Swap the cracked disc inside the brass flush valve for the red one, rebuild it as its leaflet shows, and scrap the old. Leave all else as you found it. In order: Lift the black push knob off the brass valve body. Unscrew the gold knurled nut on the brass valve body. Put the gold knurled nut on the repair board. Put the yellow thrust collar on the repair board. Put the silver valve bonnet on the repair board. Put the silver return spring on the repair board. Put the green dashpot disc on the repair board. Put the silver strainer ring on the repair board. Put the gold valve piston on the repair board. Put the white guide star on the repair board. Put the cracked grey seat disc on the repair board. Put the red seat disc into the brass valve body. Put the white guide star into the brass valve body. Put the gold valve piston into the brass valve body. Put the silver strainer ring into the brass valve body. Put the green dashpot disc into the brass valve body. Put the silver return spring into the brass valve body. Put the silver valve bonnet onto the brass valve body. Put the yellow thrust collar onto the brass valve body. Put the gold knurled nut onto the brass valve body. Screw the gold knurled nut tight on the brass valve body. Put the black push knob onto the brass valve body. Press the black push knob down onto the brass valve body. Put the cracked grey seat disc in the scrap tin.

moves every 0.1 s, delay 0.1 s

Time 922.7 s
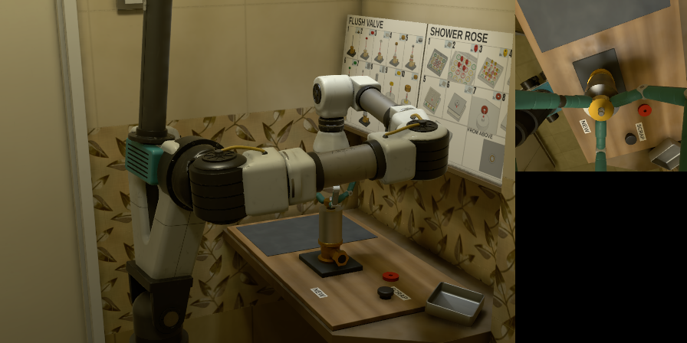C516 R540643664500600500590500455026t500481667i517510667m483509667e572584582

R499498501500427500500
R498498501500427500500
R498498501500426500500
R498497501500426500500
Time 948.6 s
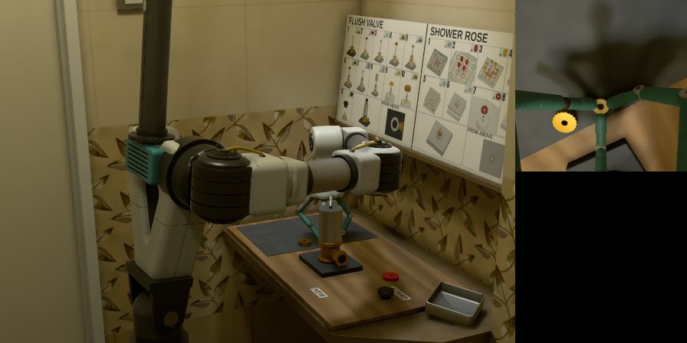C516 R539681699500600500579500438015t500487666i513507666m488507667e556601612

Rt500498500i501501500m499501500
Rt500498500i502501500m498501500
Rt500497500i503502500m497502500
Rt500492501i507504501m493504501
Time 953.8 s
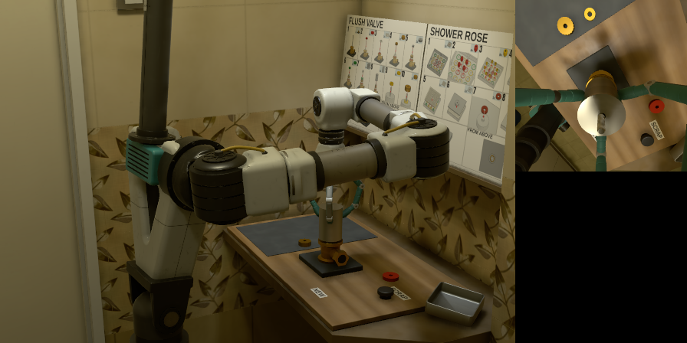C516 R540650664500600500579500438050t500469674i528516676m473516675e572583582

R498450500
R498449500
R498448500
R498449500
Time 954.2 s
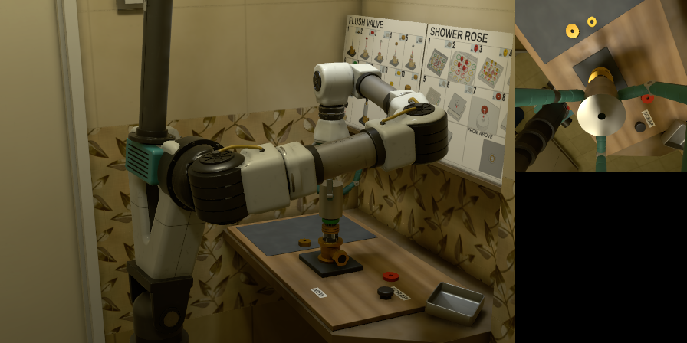C516 R540636664500600500579500438050t500469674i528516676m473516675e571576582

R498450500e493471500
R498454498e492464495
R496468491e496472489
R493485482e501485483
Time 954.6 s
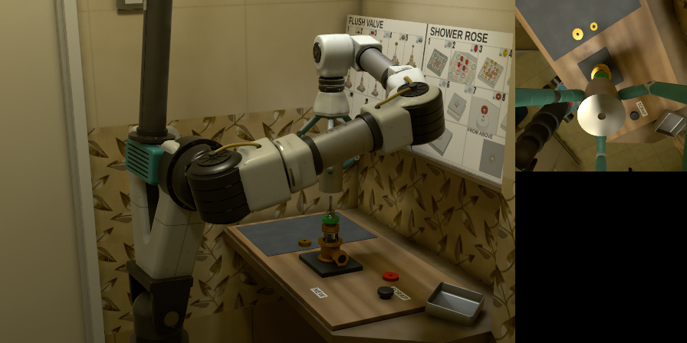C516 R540619664500600500579500438050t500469674i528516676m473516675e569566582

R490508472e508503476
R488526464e513514471
R486540459e515521467
R486549458
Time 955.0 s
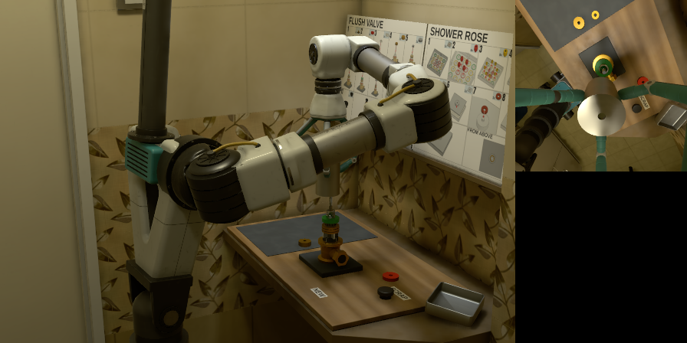C516 R536622654501600500579500438050t500469674i527516676m473516675e570564576

R487552460
R486555462
R487557464t500512496m516493494
R488558467
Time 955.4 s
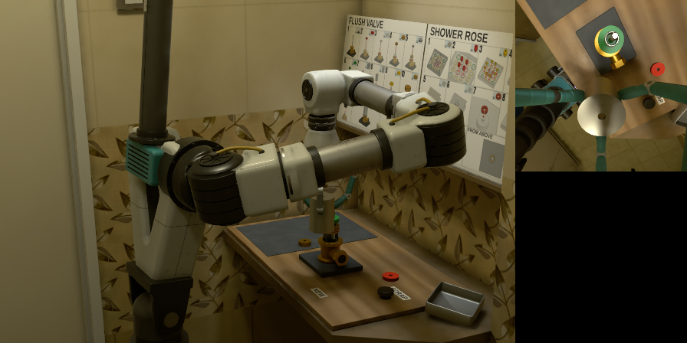C516 R533637643501600500579500438050t500469674i527516676m473516675e574573565

R490558471
R491555476
R493546484
R495535491
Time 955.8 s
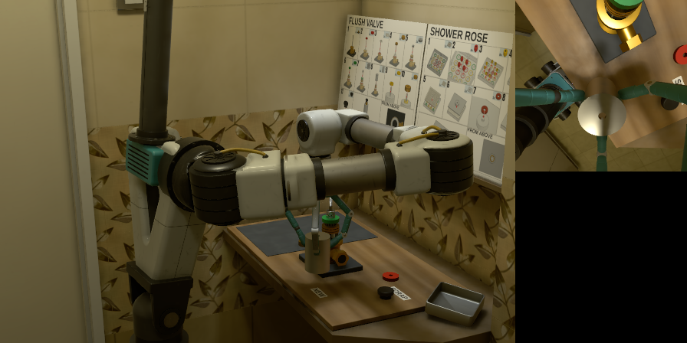C516 R529657633500600500579500438050t500469674i528516676m474516675e576583558

R497522496
R498513499
R499507500t500511496i483491493m515491494
R499504500t500508497i487493495m511493496
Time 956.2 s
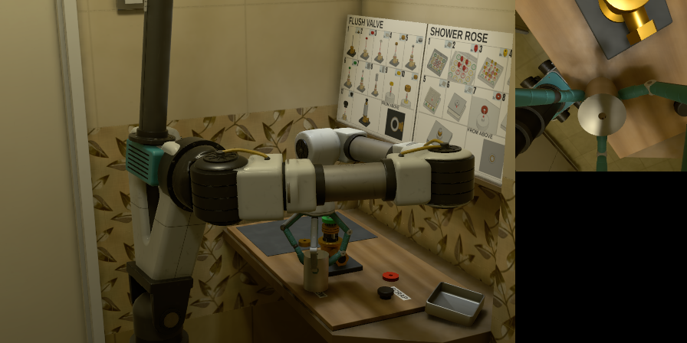C516 R528668630500600500579500438050t500469674i528516676m474516675e577589557

Rt500503499i495497499m504498499
Rt500500502i501500502m500501502
Rt500499505i501501505m500501505
R499500501t500499507i502501507m499501507
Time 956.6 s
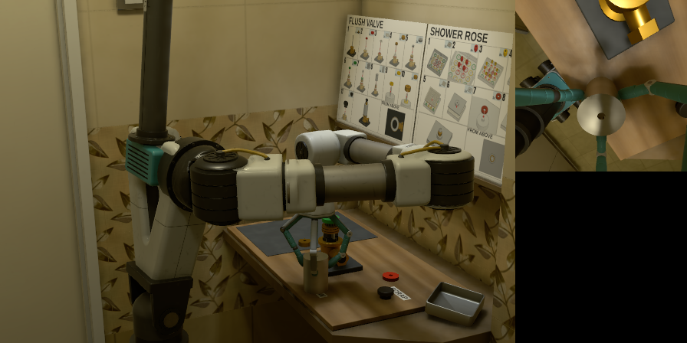C516 R528668630500600500579500438053t500468676i529517677m472517676e577590557

Rt500498508i501501508m499501508
Rt500497512i503502511m497502512
Rt500495510m496502509
Rt500496505i502501504m497501505
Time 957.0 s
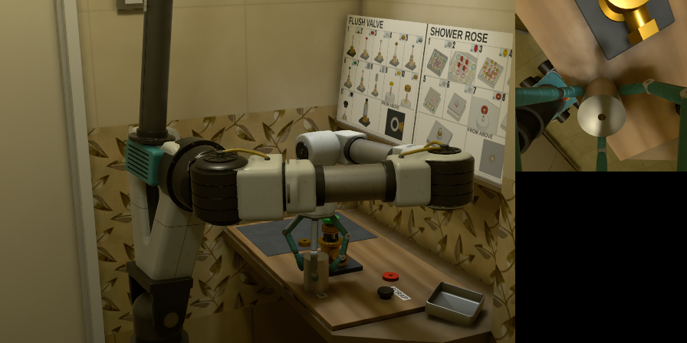C516 R528669630500600500579500438061t500464689i533519689m469519689e577590557

Rt500498501i501500501m498500501
Rt500499500
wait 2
R498491500
R499480500t500502493i498499493m502499493
R499464500t500508478i493496478m507496478
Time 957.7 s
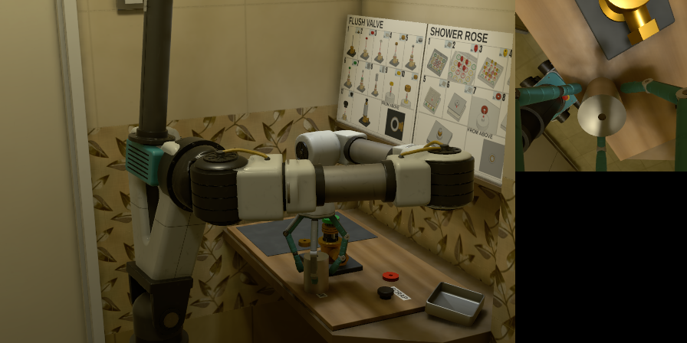C516 R528668630500600500579500438066t500461692i534520692m466520692e577590557

R499451502t500512477i490494477m509494477
R502444511t500511485i491495485m508495485
R505444524t500502499i498499499m502499499
R510451539t500508496i491495495m509495495
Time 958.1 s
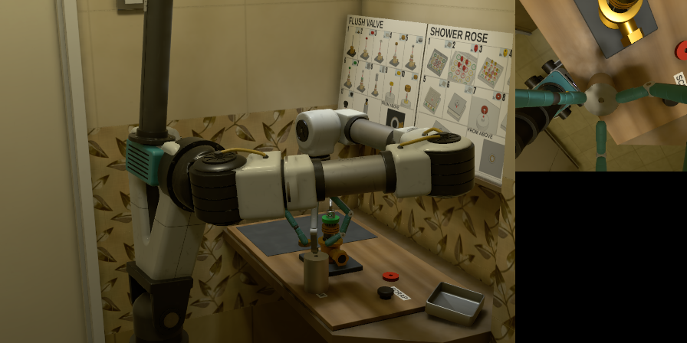C516 R529654631500600500579500438041t500473668i523514668m476514668e576583557

R513460551t500501499i499499499m502499499
R516470560t500501499
R517480563
R516492558
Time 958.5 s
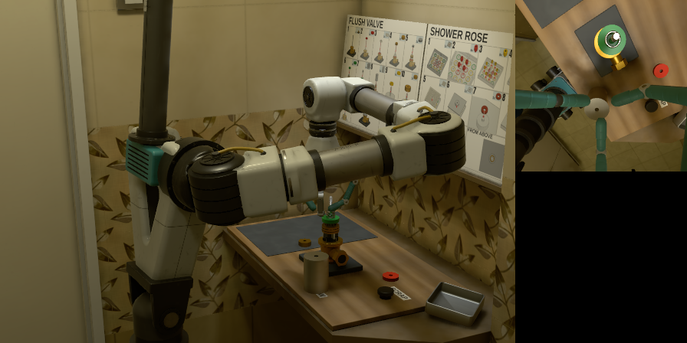C516 R534640646500600500579500438034t500476667i520511667m480511667e574576568

R513504549m499500500
R508519531
R504530516
R501532505
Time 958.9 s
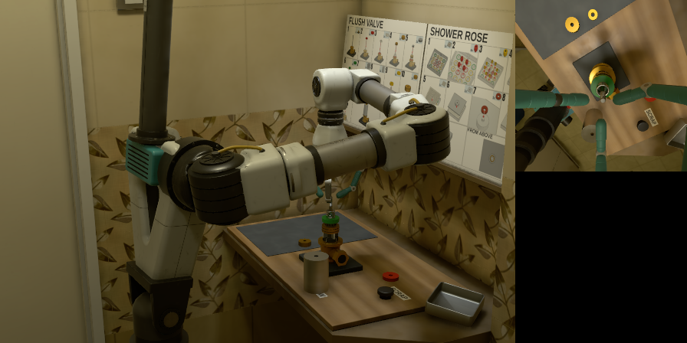C516 R539639662500600499579500438036t500476668i521512668m479512668e572576581

R499528501
R498518500
R498509500
hold
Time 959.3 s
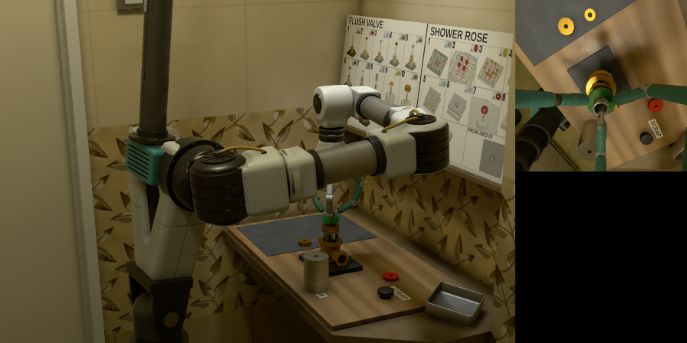C516 R540650664500600499579500438036t500476668i521512668m479512668e572582582

hold
hold
Rt500503500i497499500m503499500
Rt500505500i495498500m505498500
Rt500505500i496498500
